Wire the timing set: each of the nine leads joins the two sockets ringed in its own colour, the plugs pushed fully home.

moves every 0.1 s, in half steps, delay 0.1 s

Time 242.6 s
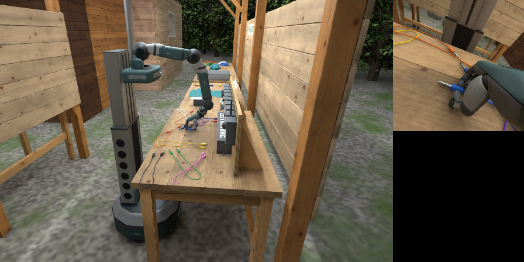C523 R488669642490594467404500528002t518533605i519558607m506544572e495537650

Rt500504499i500496499m500500497
Rt500501500i500497500m500500497
Rt499500500i500498500m500500497
Rt499501499i500498499m500500497
Rt500502499i501497499m500500497
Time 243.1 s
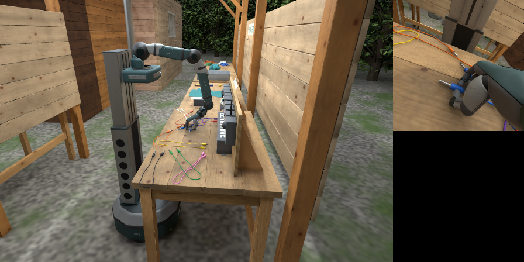C523 R488669642490594467404500528002t518533606i518558607m506544567e495537650

R500502500493506502500m500500497
R500502500482518505500i501497499
R500502500474524509500t500502499i500496498m500501498
R500502500474524511500
R500502500479518508500
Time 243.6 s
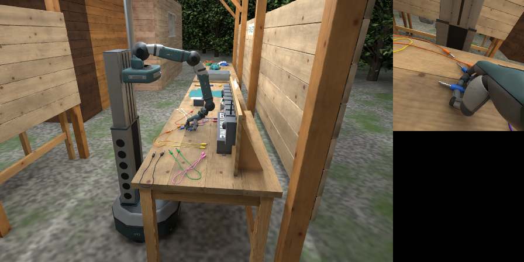C523 R488669641478586454410499543003t518534606i518558607m506545564e494543651

hold
R500502500
hold
hold
R500472500t500505498i501495498m500500501
R501442501497502500500t501509496i502491496
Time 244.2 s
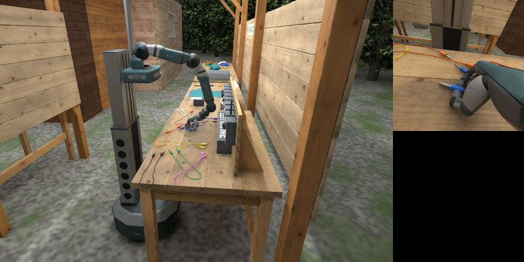C523 R488667641477585453410500545003t518534606i518558607m506545564e494543651

R506420500490510496500t500510495i502490495m500500499
R506420500480520490500t500508495i501491495
R511438499463538481500t500510495i501491495
R516466503450556475500t501509495
R520486507445566472500
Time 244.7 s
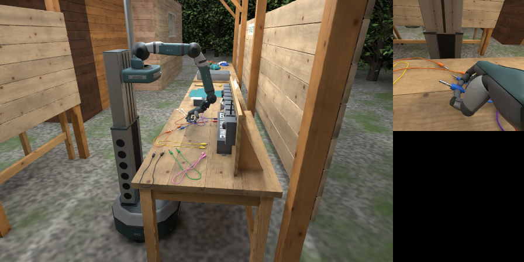C523 R490651641473575440426524563002t518534606i518557607m506545563e495525651

R520494510447570472500
R521498513450572469500
R519502514454574470500
R522502511456576471500
R523502510460580473500
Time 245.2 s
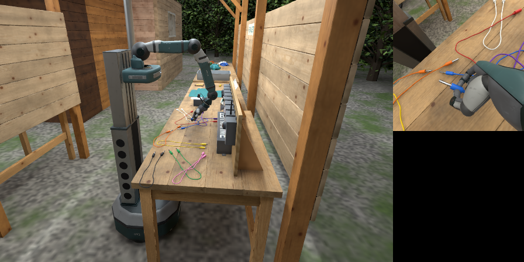C523 R494650645448556436484567572002t518534606i518557607m506545563e494521651

R523502504463580472500
R520502502466582475500
R520500499469584475500
R518500500470584476500
R517498499473586476500
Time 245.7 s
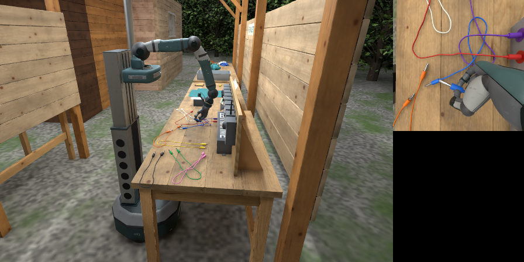C523 R498650647425555464539582542002t518534606i518557607m506545563e494516646

R517498499477586477500
R514498499479588479500
R513498501482588478500
R513496501485588478500
R510496501487590478500
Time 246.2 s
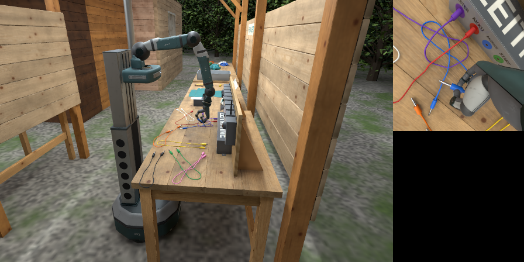C523 R503650648429569516565572477002t518534606i518557607m506545563e493509642

R510498501490590478500
R509500502493590478500
R509502508497590479500
R511508512500590479500
R512510513504590477500
